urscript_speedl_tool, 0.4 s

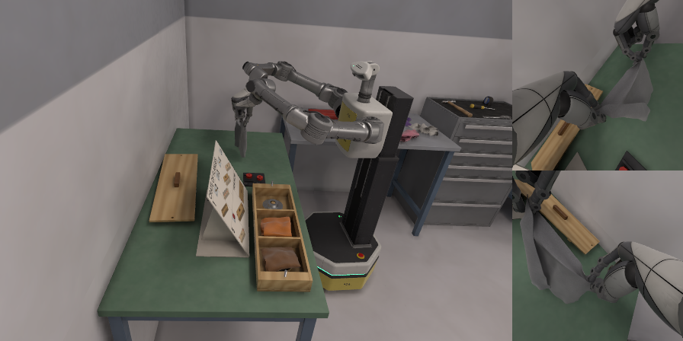R -48 639 1674, 0 100 0, -94 0 -34, 0, tips 18 47 131, 28 56 133, 7 49 68, -11 46 60. L -22 612 1489, 0 100 0, 91 0 -41, 0, tips 17 -43 135, 18 -57 136, 7 -48 68, -11 -47 60. Base. Camera 866, 4 51 86, 100 -7 0

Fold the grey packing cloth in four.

speedl(in_tool([-0.013, 0.005, -0.026, -0.01, -0.01, 0.09]), a=5) # right
rq_move(255) # right
set_thumb([0.001, 0.000, 0.001]) # right
set_index([0.000, 0.000, 0.000]) # right
set_middle([0.000, 0.000, 0.000]) # right
set_ring([0.000, 0.000, 0.000]) # right
speedl(in_tool([-0.011, -0.020, -0.015, 0.00, 0.00, 0.00]), a=5) # left
rq_move(255) # left
set_thumb([0.000, 0.000, 0.000]) # left
set_index([0.000, 0.000, 0.000]) # left
set_middle([0.000, 0.000, 0.000]) # left
set_ring([0.000, 0.000, 0.000]) # left
set_base([0.000, 0.000, 0.000])
